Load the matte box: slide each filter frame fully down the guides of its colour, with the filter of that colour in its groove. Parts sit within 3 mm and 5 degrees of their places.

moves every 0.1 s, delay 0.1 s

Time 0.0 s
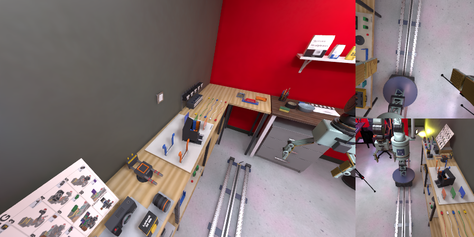C536 R659635335500600500586500449176e607464274

hold
B502500504
B506500514
B513500528
B519500542
B525499555
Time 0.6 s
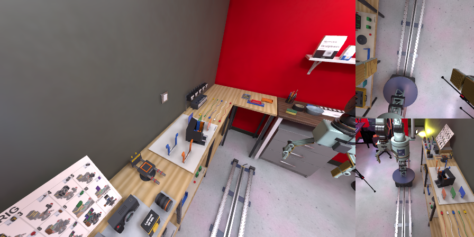C536 R659635335500600500586500449176e607463274

B529498565
B533496573
B535494577
B536493579
B534491577
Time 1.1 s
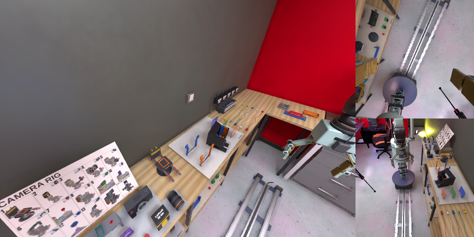C536 R659635335500600499586499449176e606464275

B531489573
B528489566
B523490557
B518491546
B512493532
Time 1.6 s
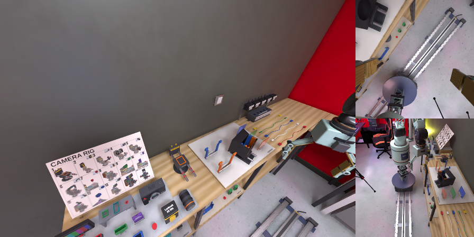C536 R659635335501600499586499449176e606464275

B506496518
hold
hold
hold
hold
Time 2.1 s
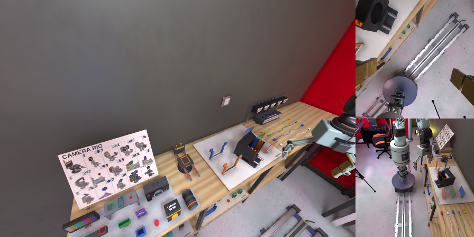C536 R659635335500600500586500449176e606464274

hold
R503502510500502500460
R507504522500504500460
R511507535500507500460
R514508543500509500460
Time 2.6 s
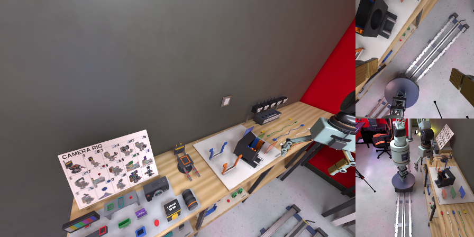C536 R661636342500600500583500444160e609467280

R516508548500510500460
R517509550501510499460
R517509550501510499460
R516509550502509499460
R517510551502509499460
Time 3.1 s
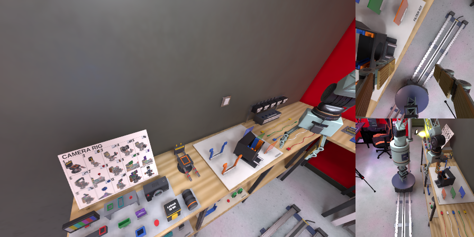C536 R670641368499600498572499430088e616481296

R517511550502510499460
R516512550502510499460
R516515549502510499470
R516518548502510499500
R515522546502510499500
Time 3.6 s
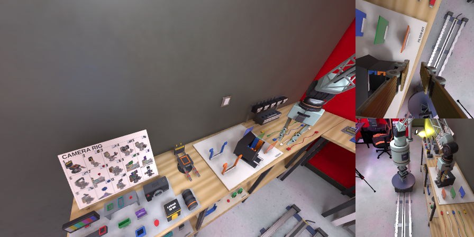C536 R679648395499600497556499417030e623499313

R513528540503509498500
R510532531503509498500
R506530517503507498500
R504523507
R501512501502501499500
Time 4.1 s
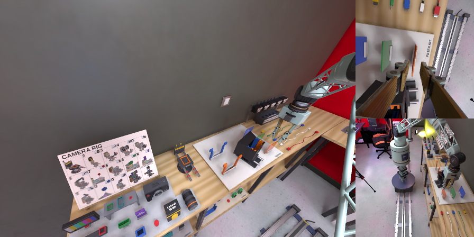C536 R683661406500600498547499411030e627514324

hold
hold
hold
hold
hold
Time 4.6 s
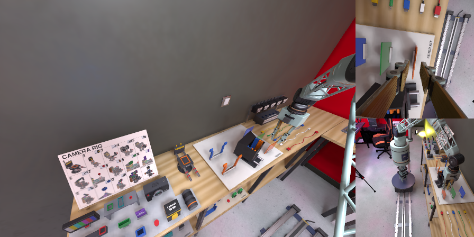C536 R683662406500600499546499411030e627514324

R500508499
R500516499
R500524500
R500525500
R500522500
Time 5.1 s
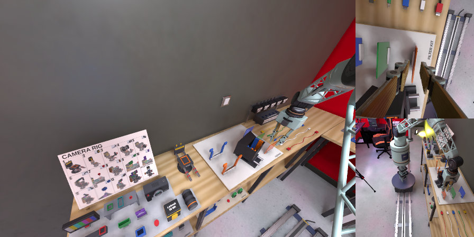C536 R683671406500600499546499411030e629518326

R500517500
R500509500
hold
hold
R500499500501500500470
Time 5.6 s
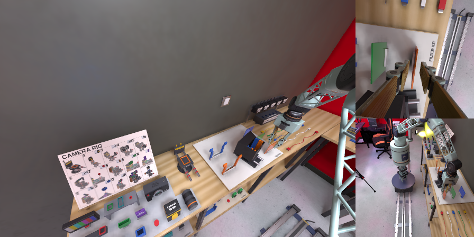C536 R683675406500600499546499411029e630521328

hold
R500500500500500500500
hold
R500500500
hold
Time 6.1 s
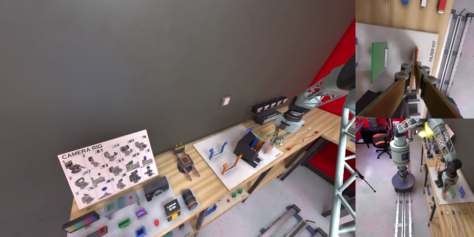C536 R683675406500600500546500411003e630520327

hold
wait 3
R500489500
R500476500
R499459500
R499452500
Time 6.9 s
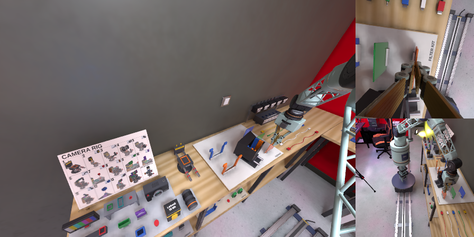C536 R683669406500600500546500411002e628515325

R498446499
R498445499
R496446498
R493446498
R488446496
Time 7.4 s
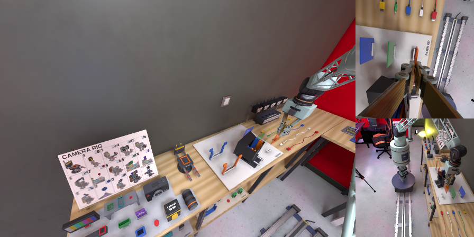C536 R681641405500600500546500411002e622501317

R483449493
R474459489
R465470485
R455486481
R451498479
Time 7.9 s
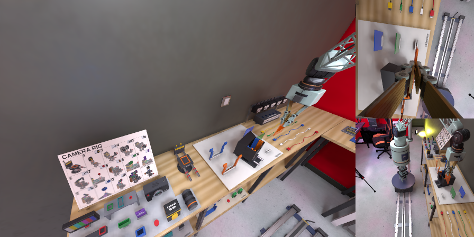C536 R668620400501600501546500411002e610485307

R449505478
R449505478
R449504477
R450504478
R449504478
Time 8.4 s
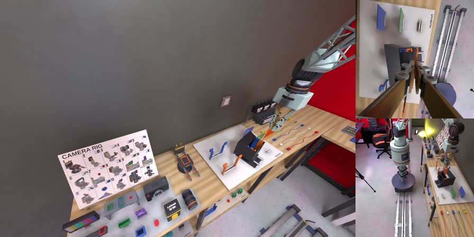C536 R642622389502600501546500411002e595473298

R449504478
R450504478
R450505478
R450506478
R450509479
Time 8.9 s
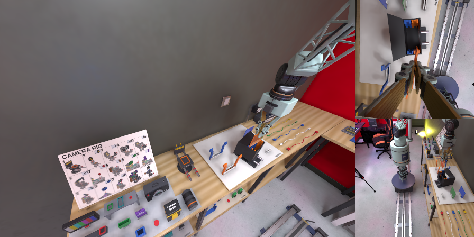C536 R616624378502600501546500411002e581464291

R450513479
R452517480
R459524482
R468530486
R481530492
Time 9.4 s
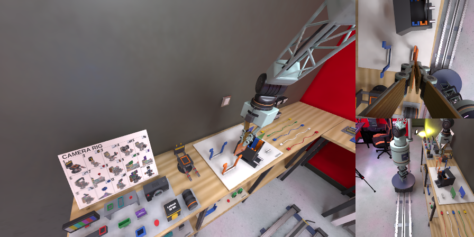C536 R593633367502600500546499411002e571462290

R492524497
R499513500
R500505500
hold
hold
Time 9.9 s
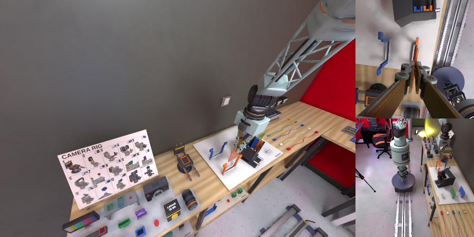C536 R589641366500600500546500411002e572465294

R500509500
R500518500
R500523500
R500518500
R500514500
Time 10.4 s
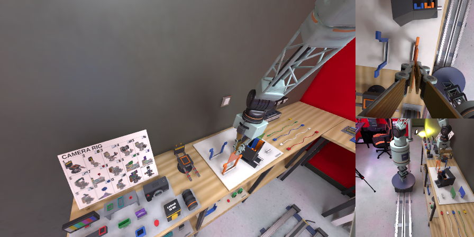C536 R589648366500600499546499411002e573468300

R500512500
R500510500
R500512500
R500521500
R500531500
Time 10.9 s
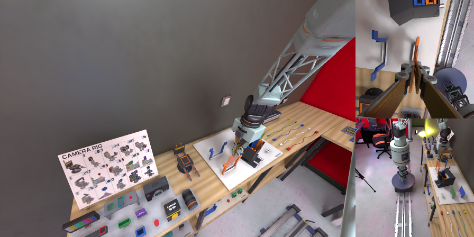C536 R589654366500600500546500411002e574472304

R500537500
R500538499
R500533499
R500526499
R500520499
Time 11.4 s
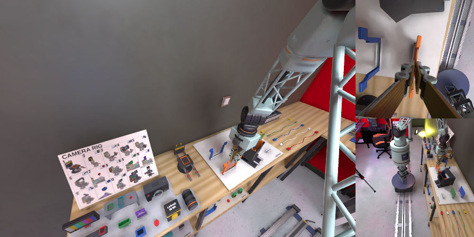C536 R589670366500600500546500411002e577480315

R500517500
R500511500
hold
hold
R500507500500500500518
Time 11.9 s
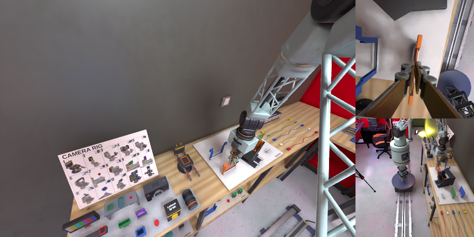C536 R589673366500600500546500411002e577482317

hold
hold
hold
R500498499
hold
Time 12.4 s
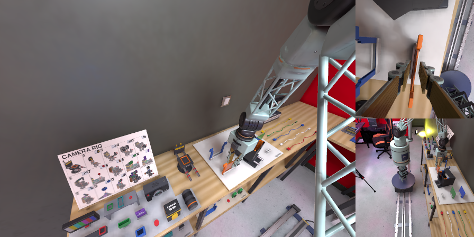C536 R589675366500600500546500411024e578483318

R497495498
R491486495
R481478490
R471475485
R469481484
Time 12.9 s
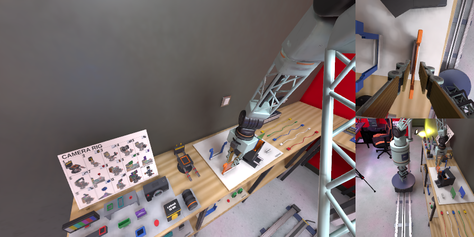C536 R584669363500600500546500411024e572477311

R474489487
R483496492
R492500495
hold
hold
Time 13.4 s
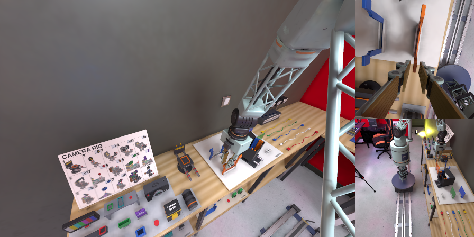C536 R574665358501600500546500411024e567473308

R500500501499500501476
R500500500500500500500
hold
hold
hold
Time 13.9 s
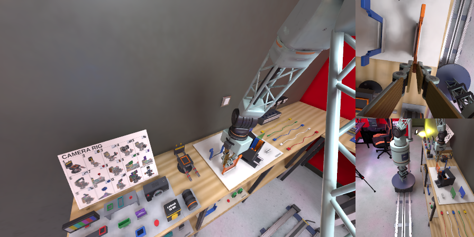C536 R575665358500600500546500411008e567473308

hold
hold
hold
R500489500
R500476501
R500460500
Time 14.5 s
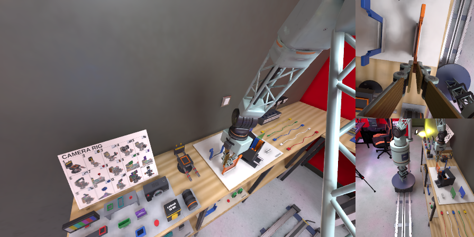C537 R575662358500600500546500411008e566471304

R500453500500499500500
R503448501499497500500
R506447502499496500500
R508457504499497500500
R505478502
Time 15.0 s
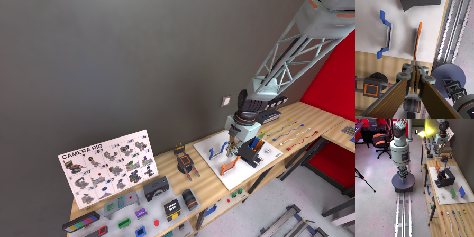C536 R576637359500600501550500413000e564459285

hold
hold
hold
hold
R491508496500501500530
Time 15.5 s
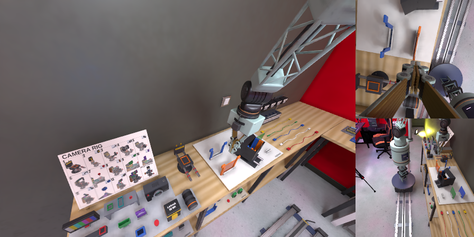C536 R577634359500600500550500414000e564459285

R484518492
R484535493500502500500
R491547496500502500500
R497553498500502501500
R499548499501502501500
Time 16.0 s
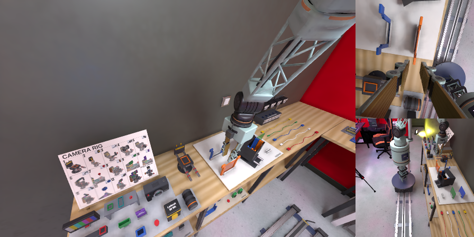C536 R571650357501600499548499412030e563466298

R500537499
R500527500
R500513500
R500504500
hold
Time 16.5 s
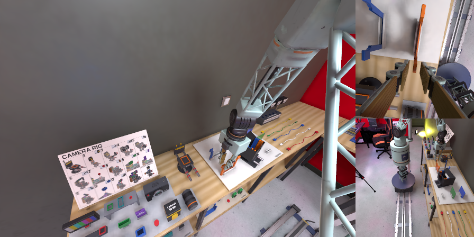C536 R571665357500600500546500411030e565473307

R500500500500500500470
hold
hold
hold
hold
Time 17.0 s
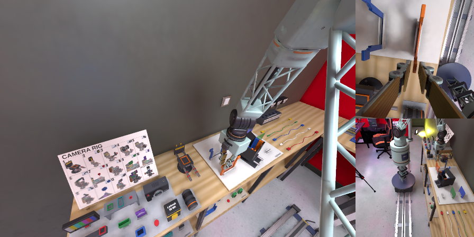C536 R571665357500600500546500411009e565473308

hold
hold
hold
R500488500
R500475500
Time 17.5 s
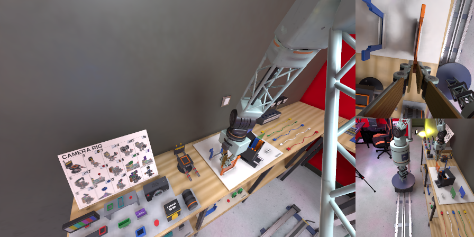C537 R571664356500600500546500411007e565472306

R500459500500499500500
R501451501500498500500
R504446502499497500500
R507445503499497500500
R512447506500497500500
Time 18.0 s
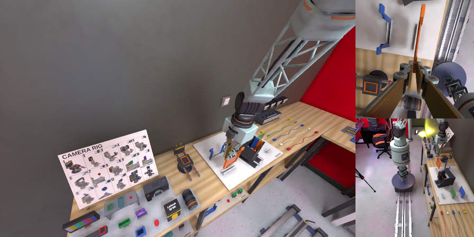C536 R573639357500600500550500413007e563460287

R518448508500496500500
R527454512500496499500
R535461515499496499500
R543472519499497499500
R548483521500497499500
